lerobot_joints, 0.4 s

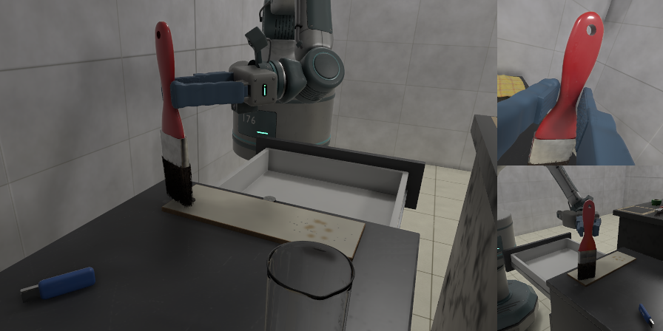R joints -37 56 88 73 -75 145, 732 240 192, 86 -51 -5, -51 -86 2, 27. Torso joints 19. Camera 1120 661 293, -76 -54 -36, -59 81 3
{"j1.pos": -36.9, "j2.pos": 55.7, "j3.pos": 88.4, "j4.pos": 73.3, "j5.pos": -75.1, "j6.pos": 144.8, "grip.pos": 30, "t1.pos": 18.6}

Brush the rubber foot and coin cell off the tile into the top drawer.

{"j1.pos": -36.9, "j2.pos": 56.5, "j3.pos": 88.1, "j4.pos": 73.1, "j5.pos": -75.2, "j6.pos": 145.3, "grip.pos": 13, "t1.pos": 18.6}
